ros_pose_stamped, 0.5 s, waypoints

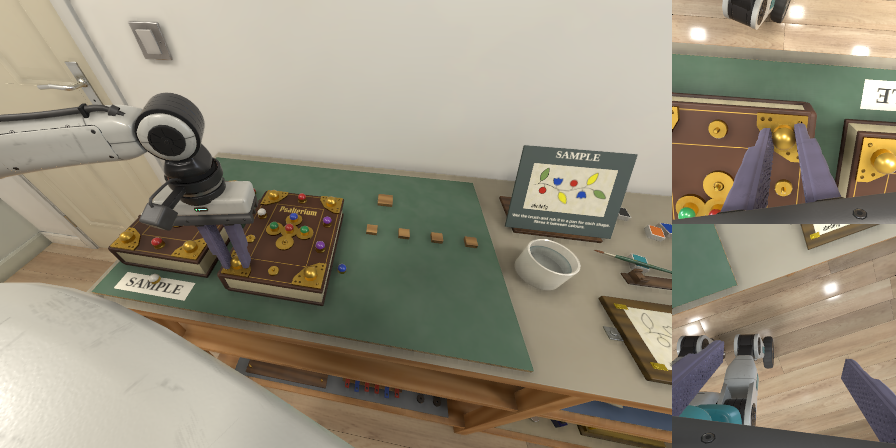R 311 -309 295, 0 0 -100, -17 -98 0, 128. L 310 335 85, 0 -1 -100, -49 87 0, 24. Base. Head 27 46. Camera 142 37 479, 62 32 -72, 46 -89 0
right_pose: {position: {x: 0.3109, y: -0.3093, z: 0.2948}, orientation: {x: -0.996, y: 0.087, z: -0.001, w: 0.001}}
right_gripper: {position: 0.1280}
left_pose: {position: {x: 0.3103, y: 0.3351, z: 0.0851}, orientation: {x: 0.255, y: -0.967, z: 0.003, w: 0.002}}
left_gripper: {position: 0.0241}
base: {forward: 0.0000, left: 0.0000, turn_left: 0.000}
head: {pan: 0.473, tilt: 0.803}

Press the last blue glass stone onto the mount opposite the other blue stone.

right_pose: {position: {x: 0.3108, y: -0.3092, z: 0.2948}, orientation: {x: -0.997, y: 0.081, z: 0.002, w: 0.000}}
left_pose: {position: {x: 0.3103, y: 0.3351, z: 0.0911}, orientation: {x: 0.250, y: -0.968, z: 0.003, w: 0.002}}
left_gripper: {position: 0.0352}
